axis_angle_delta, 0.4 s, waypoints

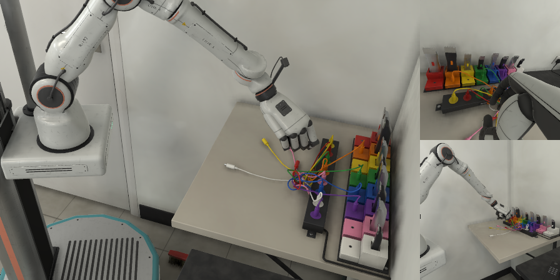R 783 -60 85, 32 18 -93, 50 -87 0, 14, tips 24 42 155, 25 92 156, 9 62 106, -14 58 94, -30 56 84. Base. Camera 392 -1119 919, 8 79 -61, 100 -9 2

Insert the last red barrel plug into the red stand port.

position: 0.3 0.6 -6.7; rotation: -0.27 -0.57 -0.78 0.5; gripper: 1.3; thumb: 0.0 0.1 0.0; index: 0.0 0.0 0.0; middle: 0.0 0.0 0.0; ring: 0.0 0.0 0.0; little: 0.0 0.0 0.0
